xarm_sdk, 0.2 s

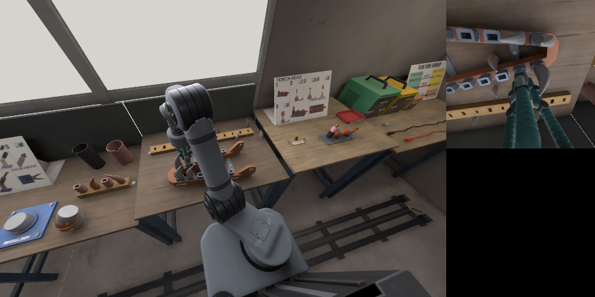R 515 205 103, 1 1 -100, -61 80 0, 25. Base. Camera 15 148 728, 62 -17 -76, -27 -96 0
arm.set_servo_cartesian([514.7, 204.7, 103.4, -179.9, 0.8, -142.8])
arm.set_gripper_position(166)
base.move(0.0, 0.0, 0.0)

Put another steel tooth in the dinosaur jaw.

arm.set_servo_cartesian([514.7, 204.8, 98.3, -179.9, 0.9, -142.8])
arm.set_gripper_position(9)
base.move(0.0, -0.1, 0.0)
